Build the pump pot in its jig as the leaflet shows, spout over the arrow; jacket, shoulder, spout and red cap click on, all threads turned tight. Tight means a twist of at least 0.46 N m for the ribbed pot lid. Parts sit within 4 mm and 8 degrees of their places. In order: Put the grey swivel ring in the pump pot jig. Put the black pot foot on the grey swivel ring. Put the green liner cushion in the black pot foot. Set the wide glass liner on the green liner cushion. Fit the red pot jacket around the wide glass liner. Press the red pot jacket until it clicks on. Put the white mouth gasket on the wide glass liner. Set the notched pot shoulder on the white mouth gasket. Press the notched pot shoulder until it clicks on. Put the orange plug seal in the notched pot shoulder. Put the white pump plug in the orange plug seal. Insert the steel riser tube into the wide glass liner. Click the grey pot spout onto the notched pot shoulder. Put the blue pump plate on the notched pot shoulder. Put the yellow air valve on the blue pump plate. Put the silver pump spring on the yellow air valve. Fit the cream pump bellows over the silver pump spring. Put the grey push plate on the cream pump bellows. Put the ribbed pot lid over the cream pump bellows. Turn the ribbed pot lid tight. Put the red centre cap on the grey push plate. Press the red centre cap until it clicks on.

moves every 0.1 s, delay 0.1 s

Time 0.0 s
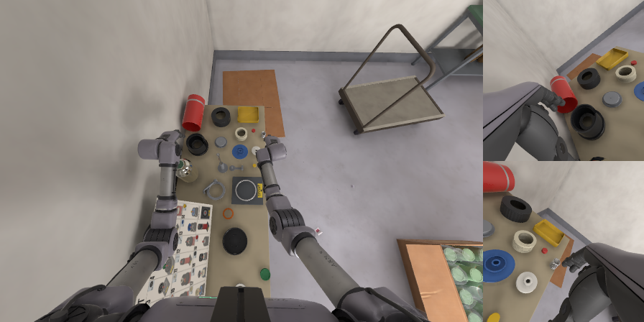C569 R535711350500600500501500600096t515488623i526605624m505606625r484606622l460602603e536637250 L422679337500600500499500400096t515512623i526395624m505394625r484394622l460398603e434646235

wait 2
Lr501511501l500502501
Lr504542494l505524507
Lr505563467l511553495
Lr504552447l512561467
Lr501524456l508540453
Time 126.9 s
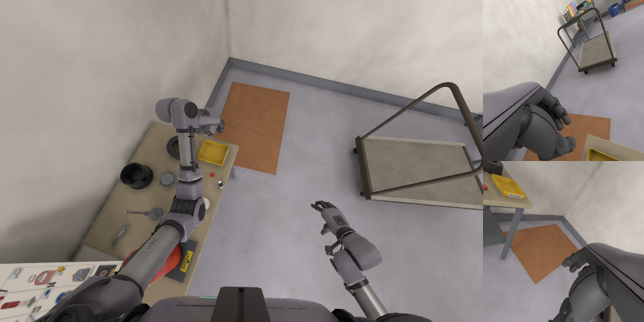C569 R583687253500600500488500599096t515488623i526605624m505606625r484606622l460602603e600613152 L471650340503600499412502453018t515470624i522436626m505437625r489460566l473463560e456634259

hold
hold
hold
hold
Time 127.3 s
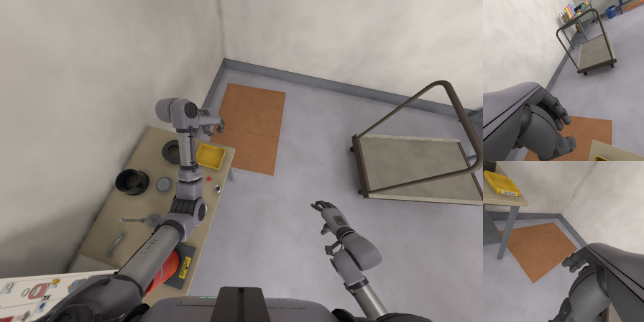C569 R581687251500600500485500599096t515488623i526605624m505606625r484606622l460602603e601613151 L467650336503600499413502451018t515470624i522436626m505437625r489460566l473463560e453634254

hold
hold
L489504498500497500500m500499500
L476508496500493500500t500504500i500496499m500496500
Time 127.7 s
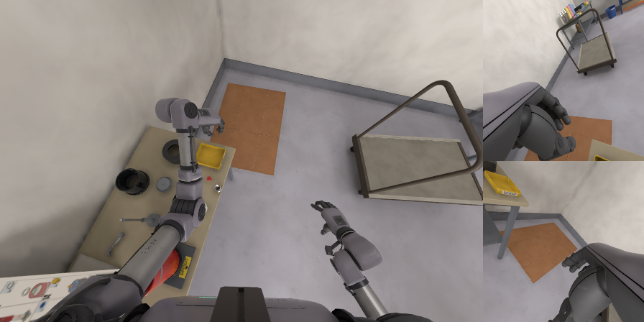C569 R581687251500600500486500599096t515488623i526605624m505606625r484606622l460602603e600613151 L467650336503600499413502451018t515470624i522436626m505437625r489460566l473463560e453634254

L461512493500489500500m500496500
L452515491500486500500
L448516490500484501500i500499500
L447517490500484501500
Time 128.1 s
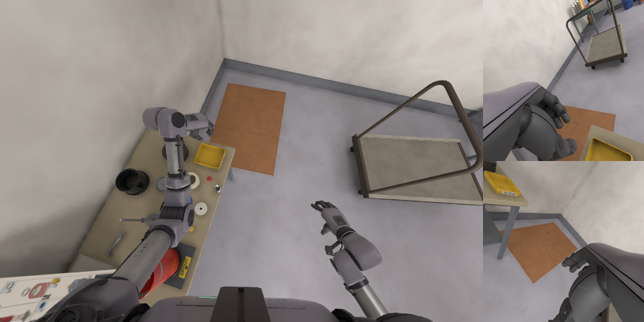C569 R581687251500600500486500599096t515488623i526605624m505606625r484606622l460602603e601613151 L452655333503600500421502438026t515474625i522433625m505433625r489460566l473463560e441639248

L448517491500485500500
L448517491500485500500
L448516491500485500500
L449516491500485500500
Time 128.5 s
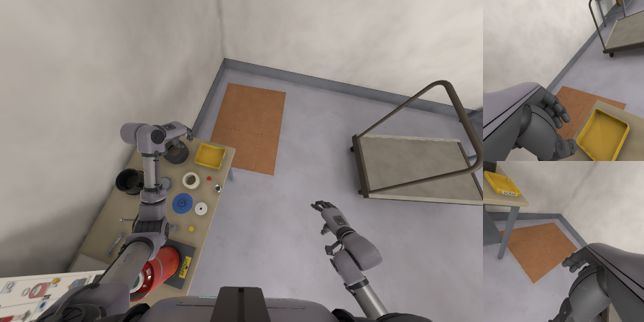C569 R581687251500600500486500599096t515488623i526605624m505606625r484606622l460602603e601613151 L430662329502600500438502422026t515474624i522433625m505433625r489460566l473463560e420643237

L448517491500484501500
L448517490500484501500
L449516490500485500500
L448516491500485501500
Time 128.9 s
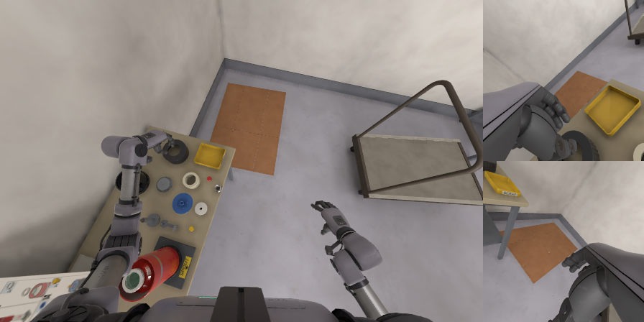C569 R581687251500600500486500599096t515488623i526605624m505606625r484606622l460602603e601613151 L408669324502600500458501409026t515474624i522433625m505433625r489460566l473463560e402639225

L448517491500485501500
L448517491500484501500
L448516491500484501500
L448517491500485501500
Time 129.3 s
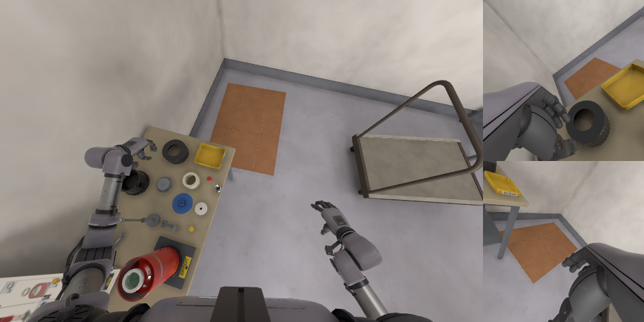C569 R581687251500600500486500599096t515488623i526605624m505606625r484606622l460602603e601613151 L385676320501600500479500402026t515474624i522433625m505433625r489460566l473463560e389633217

L448517490500485500500
L449516491500485500500
L447517491500484501500
L448517491500484501500
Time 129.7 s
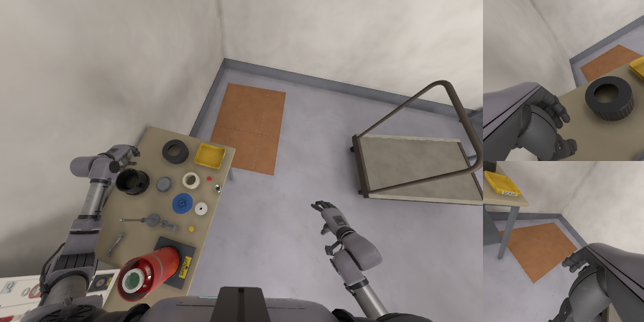C569 R581687251500600500486500599096t515488623i526605624m505606625r484606622l460602603e601613151 L363683316501600500501500400026t515474624i522433625m505433625r489460566l473463560e381627213

L452519491500485501500
L458522492500487501500
L476524496500493501500
L492525499
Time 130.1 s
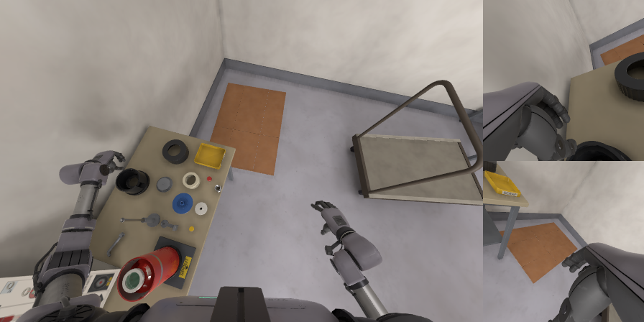C569 R581687251500600500486500599096t515488623i526605624m505606625r484606622l460602603e601613151 L342691312501600500523500403026t515474624i522433625m505433625r489460566l473463560e380625216

L501516501
hold
hold
hold
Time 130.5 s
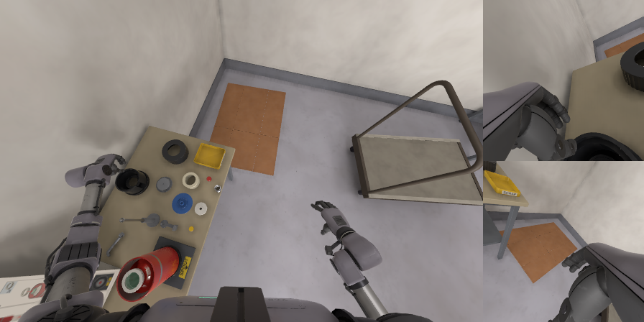C569 R581687251500600500486500599096t515488623i526605624m505606625r484606622l460602603e600613151 L340698312500600500525500403026t515474624i522433625m505433625r489460566l473463560e383628219

hold
L500510499499499500500
L500520499
L501523500
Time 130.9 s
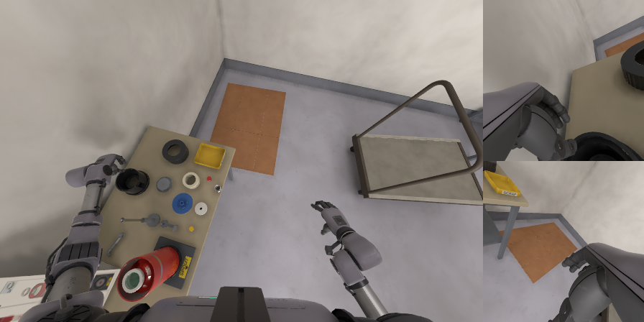C569 R581687251500600500486500599096t515488623i526605624m505606625r484606622l460602603e600613151 L340699311500600500525500403026t515474624i522433625m505433625r489460566l473463560e384628220

L500522500
L500521500500500501500
L500519500
L501512500
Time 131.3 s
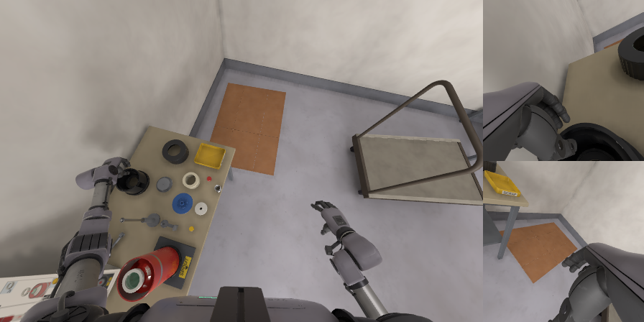C569 R581687251500600500486500599096t515488623i526605624m505606625r484606622l460602603e600613151 L340709311500600499526499403026t515474624i522433625m505433625r489460566l473463560e388630226

L500503500
hold
Lt500498500i500501500m500502500
Lt500494500i500504500m500505500
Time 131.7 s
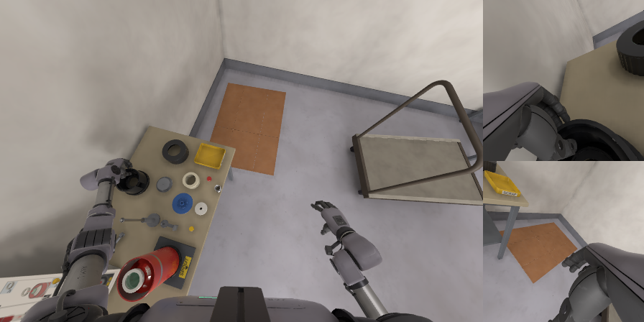C569 R581687251500600500486500599096t515488623i526605624m505606625r484606622l460602603e600613151 L340712311500600499526500403026t515474624i522433625m505433625r489460566l473463560e390631228

hold
Lt500495500i500504500m500505500
Lt499500500i500504500m500505500
Lt500501500i500504500m500505500
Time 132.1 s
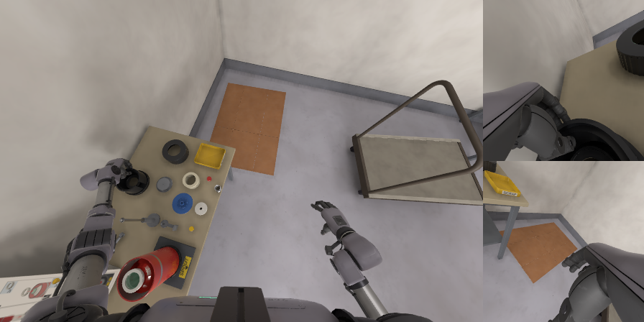C569 R581687251500600500486500599096t515488623i526605624m505606625r484606622l460602603e600613151 L340712311500600499526499403017t515469625i522436625m505438625r489460566l473463560e389631228

Li500504500m500505500
Li500504500m500505500
Li500504500m500501500
Li500505500
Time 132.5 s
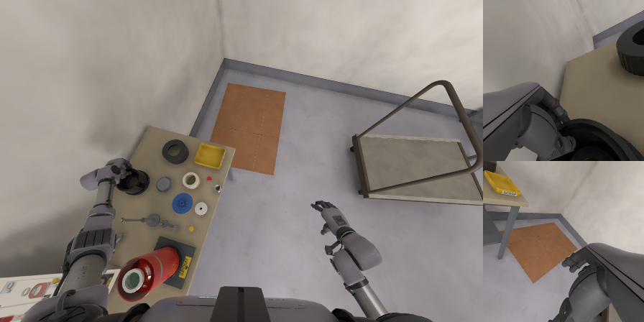C569 R581687251500600500486500599096t515488623i526605624m505606625r484606622l460602603e600613151 L340712311500600499526500403013t515470625i521441625m505443626r489460566l473463560e390631228

Li500505500
Li500505500
Lt500491498i500503499m500504498
Lt502477493i499509496m500511495r500500498l500500498
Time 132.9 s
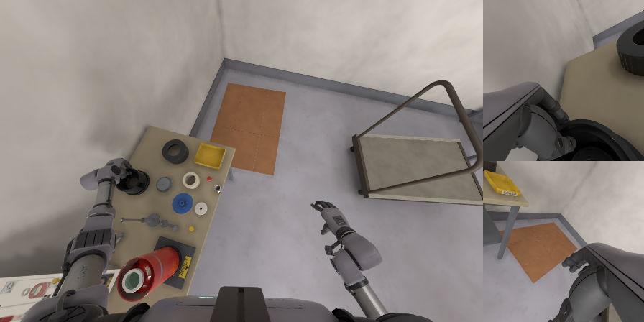C569 R581687251500600500486500599096t515488623i526605624m505606625r484606622l460602603e600613151 L340712311500600499526500403011t515471625i521445626m505443626r489460566l473463560e390631228

Lt504465484i499515492m500516491r500500497
Lt505463482i499518491m500517490l500500497
Lt505463482i498519491m500518490r500500497
Lt505464483r500500497l500500498
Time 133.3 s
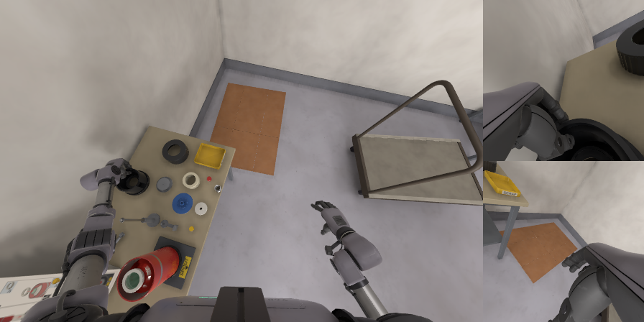C569 R581687251500600500486500599096t515488623i526605624m505606625r484606622l460602603e600613151 L340712311500600499526499403007t515467624i521446625m505445625r489460563l473463557e389631228

Ll500500498
Lr500500497l500500498
hold
Lr500499497l500499498
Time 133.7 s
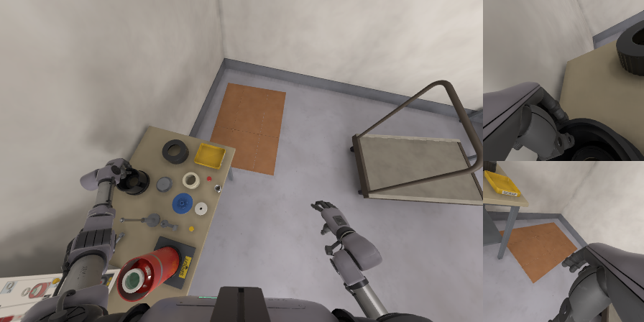C569 R581687251500600500486500599096t515488623i526605624m505606625r484606622l460602603e600613151 L340712311500600499526500403006t515467624i521446625m505445625r489460559l473463555e389631228

hold
L500499500
L500492500r500499499l500499498
L500483500
L501471501500501500500
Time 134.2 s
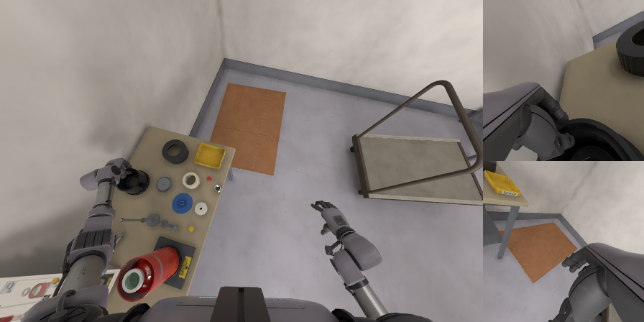C569 R582687251500600500486500599096t515488623i526605624m505606625r484606622l460602603e600613151 L340711311500600499526500403007t515467624i521446625m505445625r488459557l473461553e389631227

L505461502500502500500t506463482m500517491r500499499l500499499
L514456505500504500500
L522456507500506499500
L527457508500507499500
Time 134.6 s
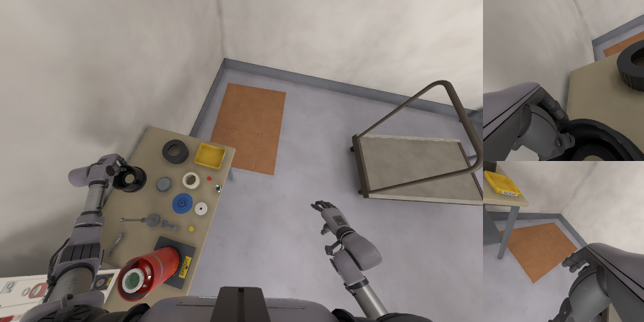C569 R581687251500600500486500599096t515488623i526605624m505606625r484606622l460602603e601613151 L343696312499600500523500403007t515467624i521446625m505446625r488458556l472460551e383628218

L528456508500508499500
L527457508499508499500
L527457508499508499500
L528456509500508500500
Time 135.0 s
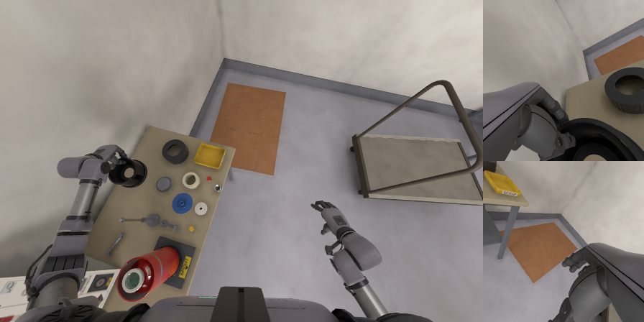C569 R581687251500600500486500599096t515488623i526605624m505606625r484606622l460602603e601613151 L355678315499600500512500401006t516467624i521446625m505446625r488457556l472460551e377623213

L527457509500508500500
L527456509500508499500
L527456509499508499500
L528455508499509499500
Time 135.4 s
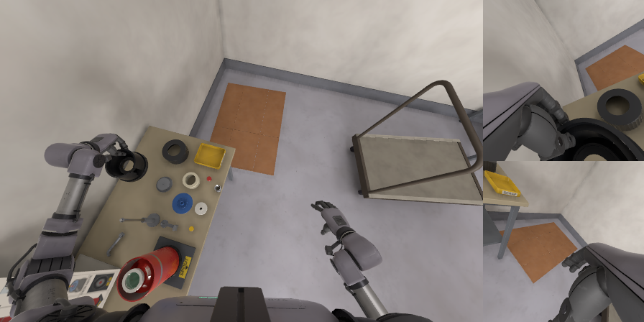C569 R581687251500600500486500599096t515488623i526605624m505606625r484606622l460602603e600613151 L367660319499600501501501400006t516467624i521446625m505446625r488457556l472460551e373618214

L527457508500508499500
L526458508500508500500
L526459508500508500500
L521467507499506500500
